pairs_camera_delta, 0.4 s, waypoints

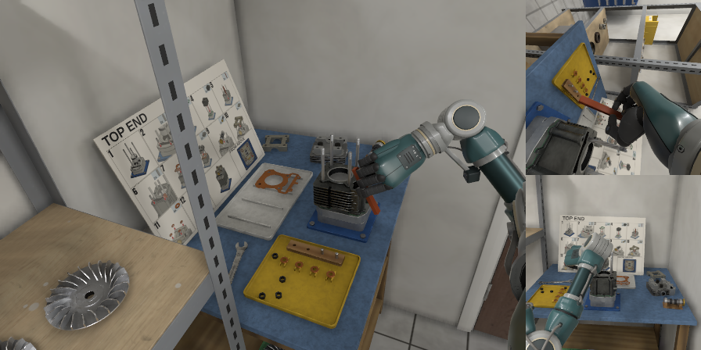R 200 22 764, -58 32 75, -59 47 -65, 2, tips 17 34 106, 19 58 108, 6 45 65, -10 42 57, -22 41 52. Base. Camera 1443, -10 -82 -57

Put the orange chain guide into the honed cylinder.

position x=+35 y=-80 z=+26 rotation rx=+12.1 ry=-19.5 rz=+9.7 grip=-2 thumb thumb_x=+0 thumb_y=+3 thumb_z=-1 index index_x=+0 index_y=-3 index_z=-2 middle middle_x=+0 middle_y=+0 middle_z=+0 ring ring_x=+0 ring_y=+0 ring_z=+0 little little_x=+0 little_y=+0 little_z=+1 | base forward=+0 left=+0 turn_left=+0.0
